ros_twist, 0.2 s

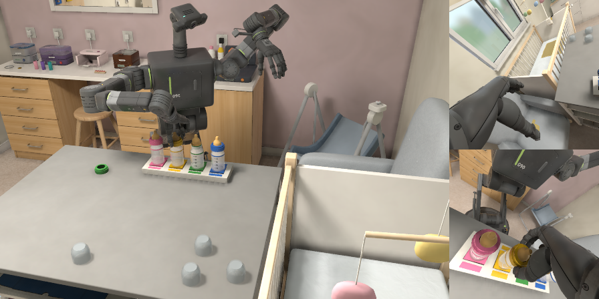R 452 -111 140, 0 0 -100, -77 64 0, 50, tips 15 12 124, 24 78 125, 7 76 125, -10 41 66, -22 39 59. L 401 289 346, 17 4 -98, -96 -20 -17, 96, tips 15 12 123, 21 -106 124, 4 -106 125, -13 -107 122, -28 -104 102. Base. Camera 1852 -320 848, -85 24 -47, 29 96 -2

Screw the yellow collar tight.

right_twist: {linear: {x: 0.002, y: 0.001, z: -0.013}, angular: {x: 0.00, y: 0.00, z: 0.00}}
right_gripper: {position: 0.032}
right_thumb: {thumb_x: 0.010, thumb_y: 0.123, thumb_z: -0.028}
right_index: {index_x: -0.006, index_y: -0.062, index_z: -0.012}
right_middle: {middle_x: -0.005, middle_y: -0.045, middle_z: -0.017}
right_ring: {ring_x: 0.000, ring_y: 0.000, ring_z: -0.015}
right_little: {little_x: 0.004, little_y: 0.000, little_z: -0.015}
left_twist: {linear: {x: -0.001, y: 0.002, z: 0.000}, angular: {x: 0.00, y: 0.00, z: 0.00}}
left_gripper: {position: 0.096}
left_thumb: {thumb_x: 0.000, thumb_y: 0.000, thumb_z: 0.000}
left_index: {index_x: 0.000, index_y: 0.000, index_z: 0.000}
left_middle: {middle_x: 0.000, middle_y: 0.000, middle_z: 0.000}
left_ring: {ring_x: 0.000, ring_y: 0.000, ring_z: 0.000}
left_little: {little_x: 0.000, little_y: 0.000, little_z: 0.000}
cmd_vel: {linear: {x: 0.000, y: 0.000}, angular: {z: 0.00}}
